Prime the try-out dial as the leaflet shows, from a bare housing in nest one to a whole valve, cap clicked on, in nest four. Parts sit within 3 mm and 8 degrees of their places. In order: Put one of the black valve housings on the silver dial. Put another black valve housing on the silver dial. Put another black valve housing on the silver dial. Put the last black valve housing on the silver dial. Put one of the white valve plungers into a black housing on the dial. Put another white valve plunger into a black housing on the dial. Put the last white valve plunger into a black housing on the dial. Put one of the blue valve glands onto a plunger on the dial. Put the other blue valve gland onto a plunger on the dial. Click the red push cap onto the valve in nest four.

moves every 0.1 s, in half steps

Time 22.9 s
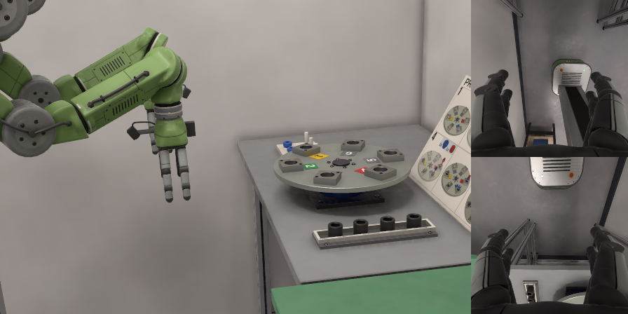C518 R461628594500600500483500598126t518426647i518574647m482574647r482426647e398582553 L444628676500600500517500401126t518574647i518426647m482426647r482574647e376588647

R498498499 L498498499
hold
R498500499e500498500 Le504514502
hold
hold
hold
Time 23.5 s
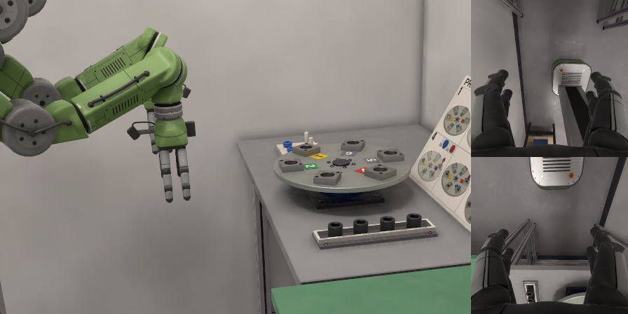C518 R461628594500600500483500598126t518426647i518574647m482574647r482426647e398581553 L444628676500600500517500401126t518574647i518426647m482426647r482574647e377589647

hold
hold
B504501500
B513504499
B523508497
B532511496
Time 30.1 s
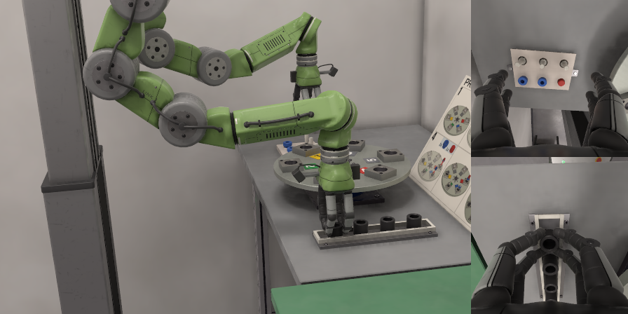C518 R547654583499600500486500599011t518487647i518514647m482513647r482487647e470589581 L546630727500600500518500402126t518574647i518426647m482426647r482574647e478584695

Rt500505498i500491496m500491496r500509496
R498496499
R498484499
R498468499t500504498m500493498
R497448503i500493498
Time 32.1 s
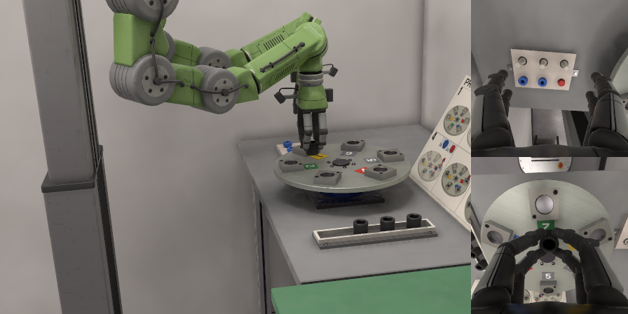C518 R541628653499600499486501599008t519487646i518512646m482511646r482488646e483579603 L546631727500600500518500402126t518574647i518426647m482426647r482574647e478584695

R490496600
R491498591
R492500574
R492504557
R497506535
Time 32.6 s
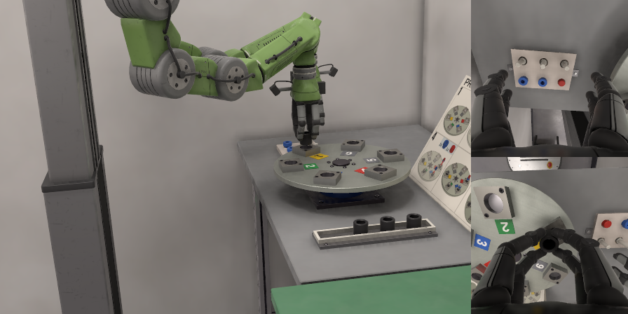C518 R539628674499600499486501599008t519487646i518512646m482511646r482488646e488576617 L546631728500600500518500402126t518574647i518426647m482426647r482574647e478584695

R497508518
R498506506
R498504499
hold
hold
hold
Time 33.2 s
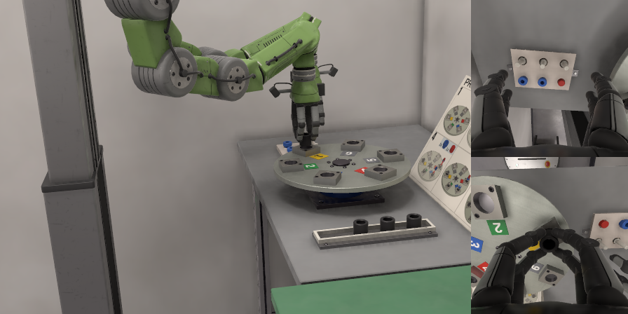C518 R540630676499600500486500599008t519487646i518512646m482511646r482488646e489577618 L546631727500600500518500402126t518574647i518426647m482426647r482574647e478584695

hold
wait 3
R499508497
R500516500
R500518500
R499516497
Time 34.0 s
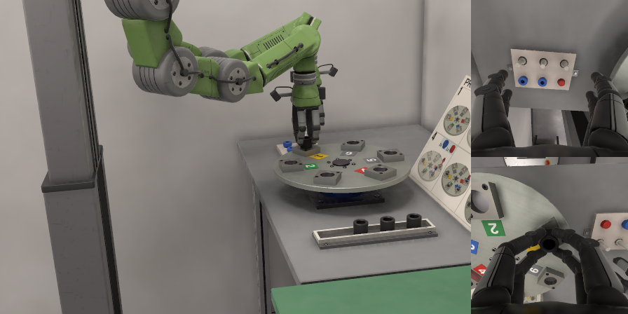C518 R540633676499600500486500599008t519487646i518512646m482511646r482488646e489578619 L546631727500600500518500402126t518574647i518426647m482426647r482574647e478584695

hold
R497502497
hold
L497498497
Rt499503499i501495498m501495498r501505498
Rt500501499i500498499m500498499r500502499
Rt500499500i500501500m500501500r500499500
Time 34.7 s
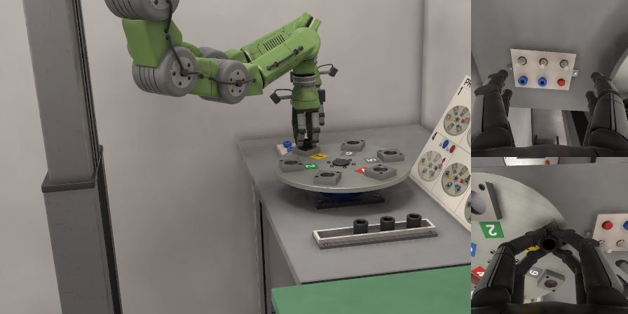C518 R540634676499600500486500599009t519487646i518512646m482512646r482488646e489578618 L546631727500600500518500402126t518574647i518426647m482426647r482574647e478584695

Rt500499500i500501500m500501500r500499500
Rt500498500i500502500m500502500r500498500
Rt500497500i500502500m500502500r500498500
Rt500494500i500507500m500508500r500493500
Rt500491501i500512500m500513500r500488500
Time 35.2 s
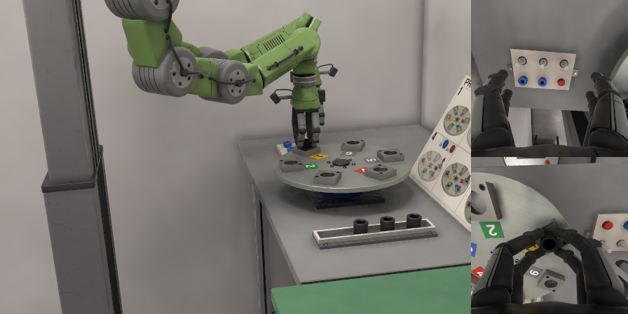C518 R540634676499600500486500599016t519483646i518515647m482515647r482485646e489578618 L546631727500600500518500402126t518574647i518426647m482426647r482574647e478584695

Ri500510500m500511500r500491500
Ri500506500m500506500
Rm500501500
hold
R499498497
R499492497
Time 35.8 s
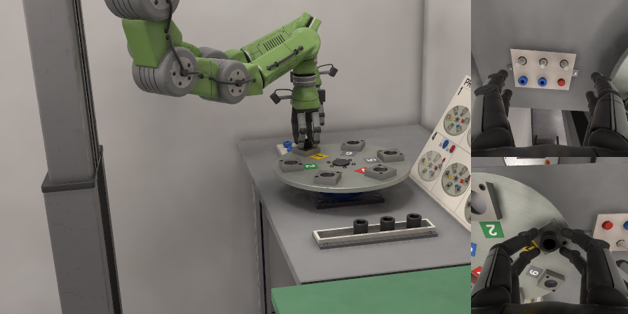C518 R540634676499600500486500599033t519476647i518525647m482525647r482476646e489578618 L546631727500600500518500402126t518574647i518426647m482426647r482574647e478584695

R499482497
R499474497
R499470493e503482499 Le502502501
R504472467e499486482 Le502504501
R512478438
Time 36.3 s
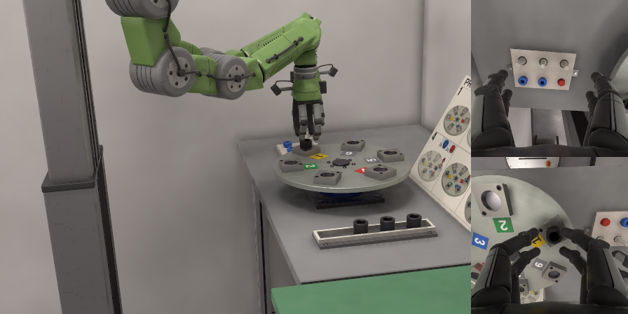C518 R541627672500600500486500599033t519476647i518525647m482525647r482476646e489576617 L546631727500600500518500402126t518574647i518426647m482426647r482574647e478584695

R519492409
R523502393
R525506385
R525506385
R525508385
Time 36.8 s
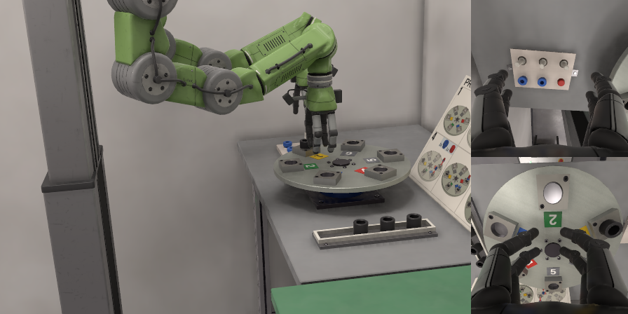C518 R547628644500600501486499599033t519476647i518525647m482525647r482476646e485579602 L546631727500600500518500402126t518574647i518426647m482426647r482574647e478584695

R525508385
R526508386
R526508386
R525508385
R525508385
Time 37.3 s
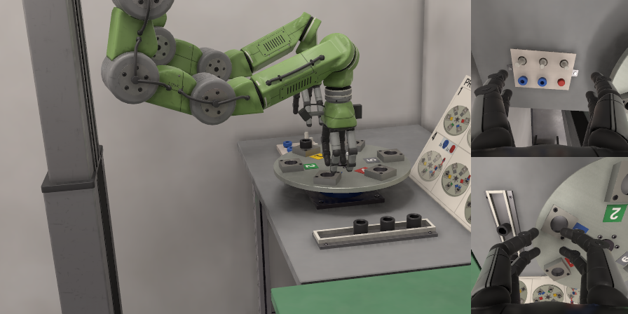C518 R554630614499600501486499599033t519476647i518525647m482525647r482476646e482581590 L546631727500600500518500402126t518574647i518426647m482426647r482574647e478584695

R525512385
R525520389
R521534399
R518548412
R514556439
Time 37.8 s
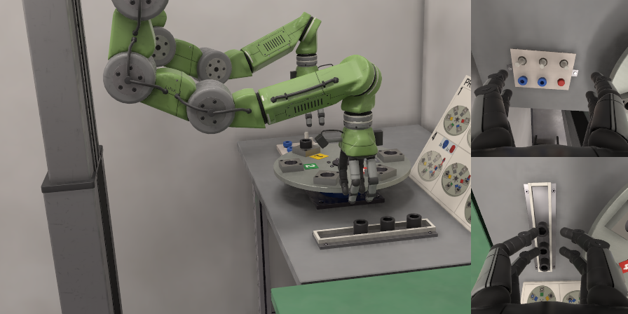C518 R560639588499600501486499599033t519476647i518525647m482525647r482476646e484584583 L546631727500600500518500402126t518574647i518426647m482426647r482574647e478584695

R507556466
R501544486
R498528495
R498514499
hold
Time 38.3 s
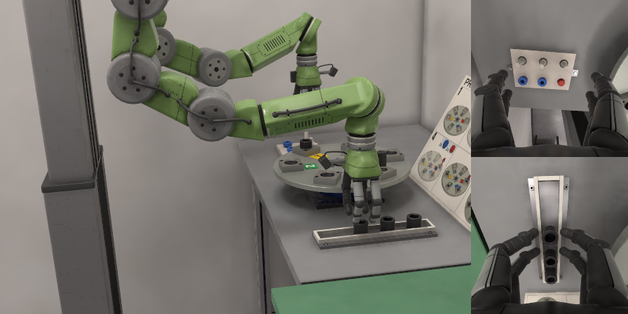C518 R561648585499600500486500599033t519476647i518525647m482525647r482476646e484587581 L546631727500600500518500402126t518574647i518426647m482426647r482574647e478584695

hold
hold
R498500499
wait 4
R497498501
hold
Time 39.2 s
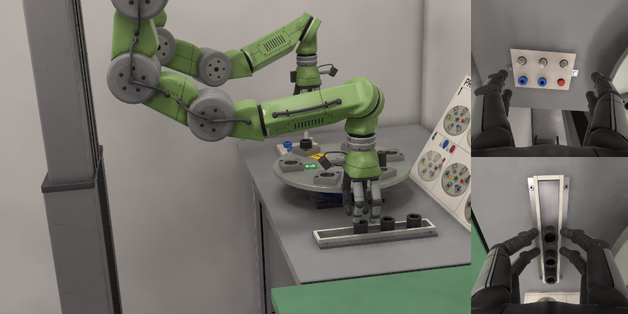C518 R561648585499600500486500599033t519476647i518525647m482525647r482476646e484587582 L546631727500600500518500402126t518574647i518426647m482426647r482574647e478584695

hold
hold
R498512499t500506500i500495500m500495500r500504500
R498524499
R498526499t500506500i500495500m500495500r500504500
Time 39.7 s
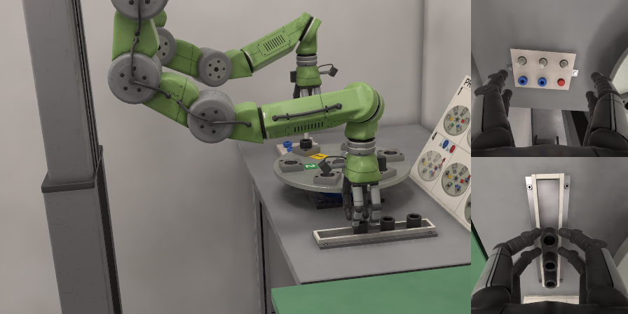C518 R561651585499600500486500599024t519481647i518521647m482521647r482479646e484588582 L546631727500600500518500402126t518574647i518426647m482426647r482574647e478584695

R497520501t500506500i500495500m500495500r500504500
R497512501t500506500i500495500m500495500r500504500
Rt500506500i500495500m500495500r500504500
Rt500506500i500495500m500495500r500504500
Rt500506500i500495500m500495500r500504500
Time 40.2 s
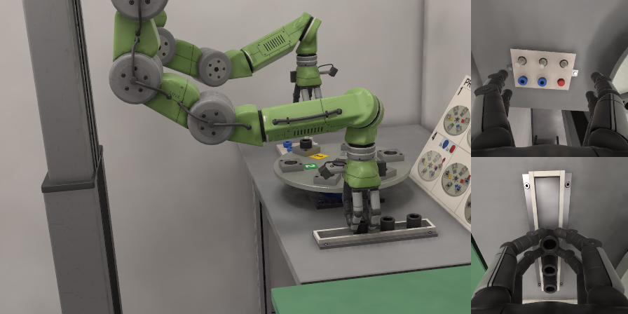C518 R561653586499600500486500599010t519489647i518515647m482515647r482484646e484589582 L546631727500600500518500402126t518574647i518426647m482426647r482574647e478584695

Rt500500499i500495500m500499500r500504500
Ri500495500r500504500
Ri500500499m500501499r500505500
Rt499506498i500496498m500494497r500503498
R496496499t499510497i500493496m500489496r500507496
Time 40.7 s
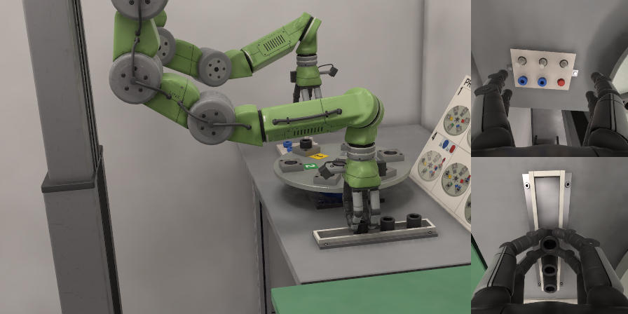C518 R561653586499600500486500599008t519489646i518513647m482515647r482487647e484589582 L546631727500600500518500402126t518574647i518426647m482426647r482574647e478584695

R496484499t500508498i500493497m500490497r500505497
R498468499t500505499i500494498m500493498r500504499
R497448503t500504499
R494434510r500504499
R482426529t499505498m500493498r500505498
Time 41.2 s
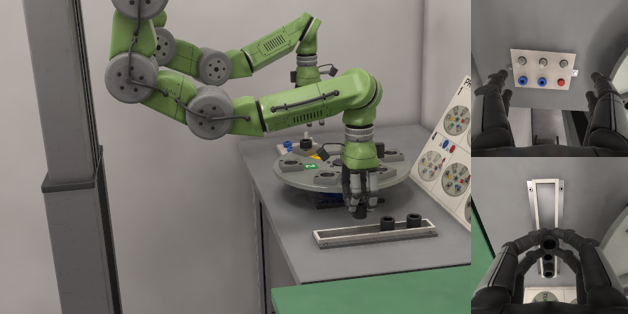C518 R560642587500600500486500599004t519491647i518511646m482513646r482487646e483586582 L546631727500600500518500402126t518574647i518426647m482426647r482574647e478584695

R471424551i500493498r500506498
R459438570t499506497i500493497m500492497
R452454582i500492497m500491497r500507497
R450470588
R448478591
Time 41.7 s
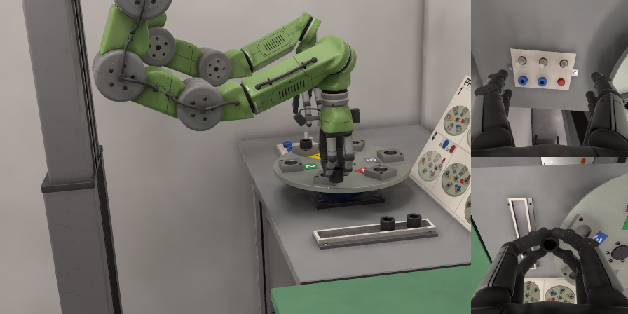C518 R550629605500600500486500599004t519491646i518511646m482512646r482488646e477583586 L546631727500600500518500402126t518574647i518426647m482426647r482574647e478584695

R448486591r500506498
R448492591
R448496591
R446500591
R448498587
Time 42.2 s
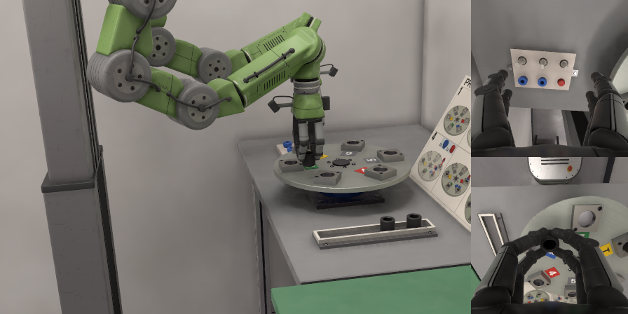C518 R536627632500600499486501599004t519491646i518511646m482512646r482487646e473584591 L546631727500600500518500402126t518574647i518426647m482426647r482574647e478584695

R453498580
R461502566
R469504550
R479508530 L499498497
R489508517
